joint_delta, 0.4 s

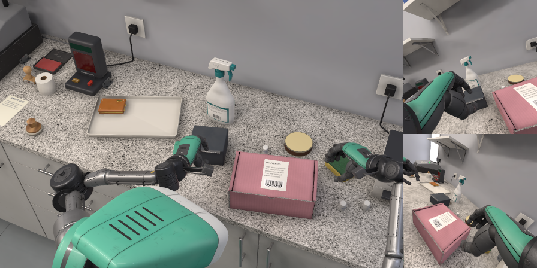R joints 65 53 -24 85 101 -78 -14, 570 -254 215, 2 46 -89, 75 58 31, 44, tips 15 17 124, 21 76 126, 4 76 125, -13 76 122, -28 79 109. L joints 75 46 -55 139 23 -100 88, 485 99 211, 53 -17 -83, -83 -31 -47, 13, tips 15 -27 124, 15 -67 125, 6 -43 74, -10 -41 66, -21 -39 60. Torso joints 240. Base. Camera -380 -333 1295, 62 32 -72, 41 -91 -5

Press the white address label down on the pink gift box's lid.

R511423463492468517445466t500517500i500484499m500481499r500481500l500480500 L500500500500500500500501t500500500i500501500m500500500r500500500l500500500 B500500500
